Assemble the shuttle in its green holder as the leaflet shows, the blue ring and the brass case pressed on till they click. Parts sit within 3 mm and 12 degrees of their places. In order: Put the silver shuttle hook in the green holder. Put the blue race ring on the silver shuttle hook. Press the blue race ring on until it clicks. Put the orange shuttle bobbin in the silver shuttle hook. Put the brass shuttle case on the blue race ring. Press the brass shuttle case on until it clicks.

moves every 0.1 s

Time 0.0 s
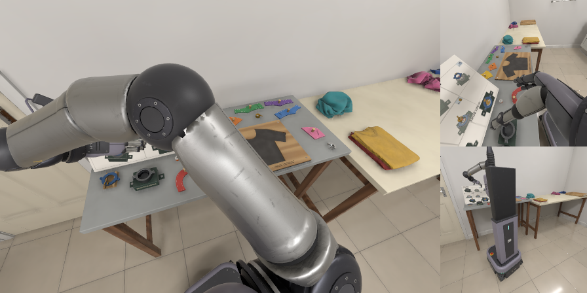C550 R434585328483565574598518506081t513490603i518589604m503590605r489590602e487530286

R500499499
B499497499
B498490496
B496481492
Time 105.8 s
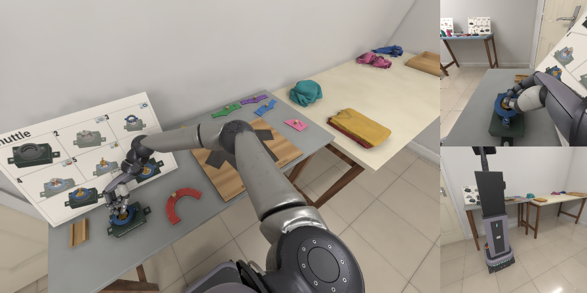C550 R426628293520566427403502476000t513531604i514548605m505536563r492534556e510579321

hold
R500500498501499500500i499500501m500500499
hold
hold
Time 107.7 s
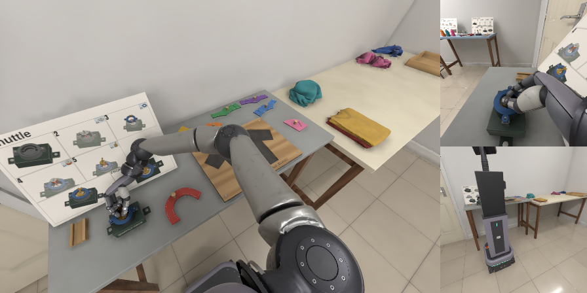C550 R425631293520565427403501474000t517530604i515547604m505537562r492534555e506582321

R501496499t496497500i498506501m500500499
R501486502t496484501i498518502m500500501r500500502
R501478507t497479501i498522502m500500502
R500472516t499483500i499517500
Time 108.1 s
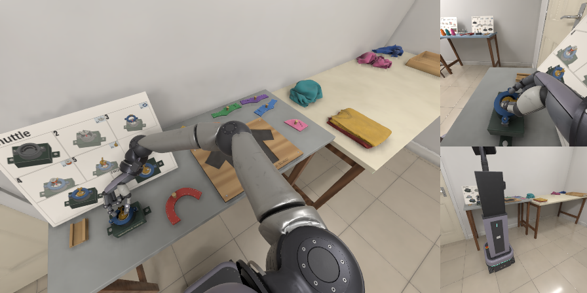C550 R426627294521566428404502474017t513519605i513561606m505537562r492534555e508579320

R500469526i500507500
R499470531
R500474530
R500482522
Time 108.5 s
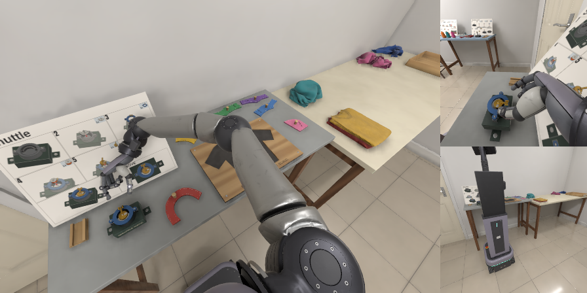C550 R426617304521566428404502474029t513511604i513568606m505537562r492534556e507575320

hold
hold
R500499499
hold
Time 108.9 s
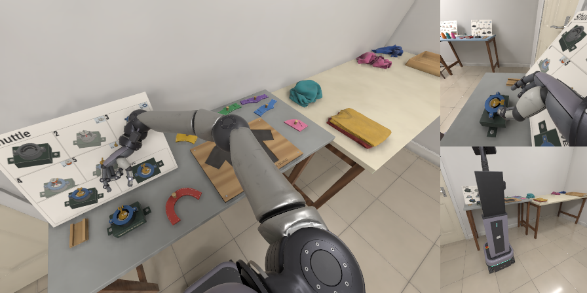C550 R426615307521566428404502474029t513511604i513568606m505537562r492534556e506574320

hold
hold
hold
hold
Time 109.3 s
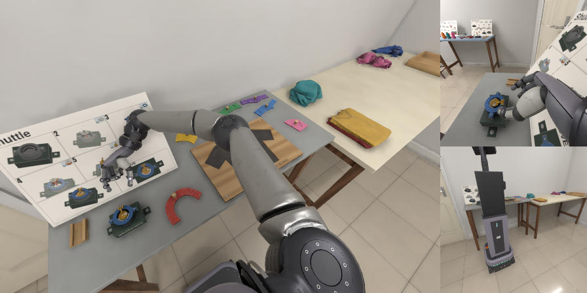C550 R426615307521566428404503474029t513511604i513568606m505537562r492534556e506574320

hold
hold
hold
hold
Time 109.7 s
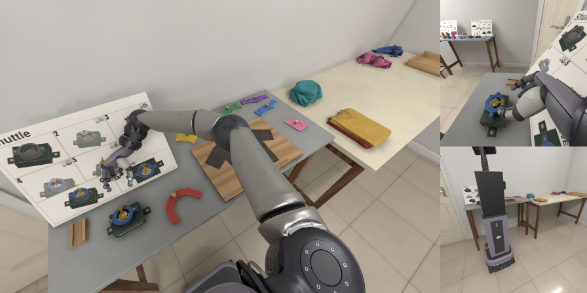C550 R426615307521566428404503474029t513511604i513568606m505537562r492534556e506574320

done
